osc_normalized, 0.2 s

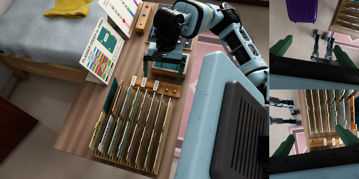R 432 -243 328, -2 39 -92, 100 9 1, 110. L 370 224 388, 0 0 -100, 0 -100 0, 110. Base. Camera 356 151 1036, 20 -40 -89, -95 -29 -9

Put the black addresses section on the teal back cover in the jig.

[0.002, -0.032, 0.001, 0.015, 0.032, -0.094, -1.00, 0.000, 0.000, 0.000, 0.000, 0.000, 0.000, -1.00, 0.000, 0.000, 0.000]
